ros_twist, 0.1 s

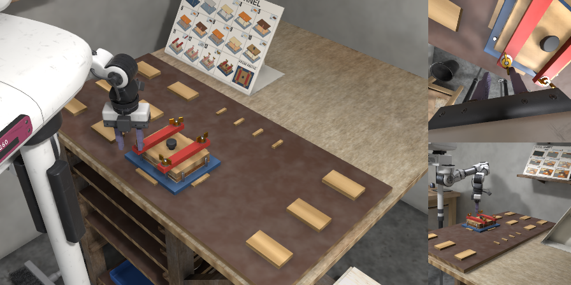R 518 -64 976, 0 0 -100, 31 -95 0, 40. Base. Camera -378 -644 1837, 72 28 -63, 36 -93 0

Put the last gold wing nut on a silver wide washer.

twist: {linear: {x: 0.039, y: 0.087, z: -0.005}, angular: {x: -0.04, y: 0.00, z: 0.14}}
gripper: {position: 0.040}
cmd_vel: {linear: {x: 0.000, y: 0.000}, angular: {z: 0.00}}
